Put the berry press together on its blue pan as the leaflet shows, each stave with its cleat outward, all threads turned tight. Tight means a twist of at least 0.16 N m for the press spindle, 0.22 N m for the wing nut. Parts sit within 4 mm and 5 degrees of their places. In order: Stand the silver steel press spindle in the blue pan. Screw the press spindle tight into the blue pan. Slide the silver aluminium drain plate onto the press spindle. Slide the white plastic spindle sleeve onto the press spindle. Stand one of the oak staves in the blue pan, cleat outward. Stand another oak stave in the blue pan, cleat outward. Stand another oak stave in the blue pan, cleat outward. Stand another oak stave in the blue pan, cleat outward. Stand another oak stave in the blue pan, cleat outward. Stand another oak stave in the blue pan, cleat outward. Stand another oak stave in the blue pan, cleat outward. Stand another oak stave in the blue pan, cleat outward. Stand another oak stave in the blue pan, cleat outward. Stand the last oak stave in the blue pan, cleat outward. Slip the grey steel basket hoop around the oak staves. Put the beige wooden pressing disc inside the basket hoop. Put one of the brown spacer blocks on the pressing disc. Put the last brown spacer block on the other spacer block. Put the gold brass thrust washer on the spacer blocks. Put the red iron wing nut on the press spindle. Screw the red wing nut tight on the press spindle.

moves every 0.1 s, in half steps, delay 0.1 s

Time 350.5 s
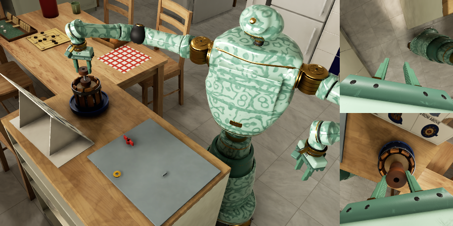C542 R404707553500600500401500512048e468668582 L630724423499600500481500598039e700673441

R500506500
hold
hold
hold
R501516502
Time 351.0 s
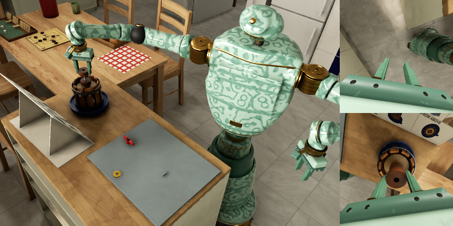C542 R404708553500600500401500512048e468668583 L630724423499600500481500598039e700673441

R501530502
R501536502
R501532502
R501524502
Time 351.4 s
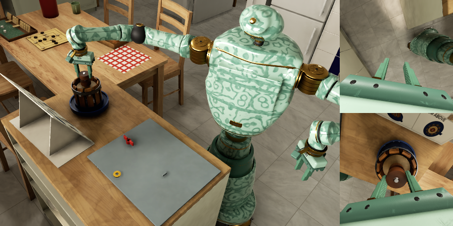C542 R404714553500600501401500512048e469668584 L630724423499600500481500598039e700673441

R500516500
R502508499
hold
hold
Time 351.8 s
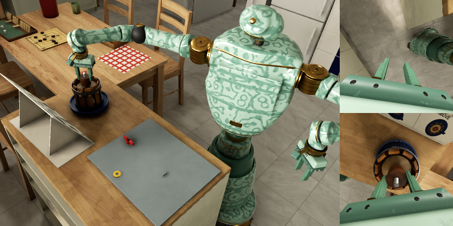C542 R404717553500600500401500512048e469668584 L630724423499600500481500598039e700673441

hold
R500500500500500500514
hold
hold
hold
